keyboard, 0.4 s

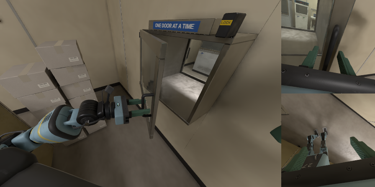R 291 146 66, 0 100 0, 97 0 -24, 110. L 17 276 278, 97 9 25, 25 0 -97, 50. Camera 1398, 0 60 80, 100 0 0

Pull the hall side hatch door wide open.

L> x41
